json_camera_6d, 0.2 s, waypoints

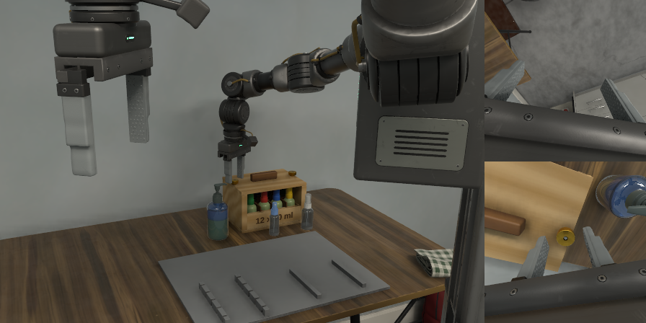R -24 48 1652, 0 96 30, -59 24 -77, 50. L -130 -17 532, 0 96 29, -23 29 -93, 110. Base. Camera 1441, 0 -96 -29
{"right": {"position": [-0.024, 0.048, 1.652], "rotation": [0.805, 0.175, -0.566, -0.593, 0.238, -0.770], "gripper": 0.050}, "left": {"position": [-0.130, -0.017, 0.532], "rotation": [0.973, 0.070, -0.220, -0.231, 0.285, -0.930], "gripper": 0.110}, "base": [0.000, 0.000, 0.000]}

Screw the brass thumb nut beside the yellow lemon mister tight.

{"right": {"position": [-0.022, 0.014, 1.637], "rotation": [0.805, 0.175, -0.567, -0.593, 0.237, -0.770], "gripper": 0.050}, "left": {"position": [-0.129, -0.016, 0.532], "rotation": [0.973, 0.070, -0.220, -0.231, 0.285, -0.930], "gripper": 0.110}, "base": [0.000, 0.000, 0.000]}
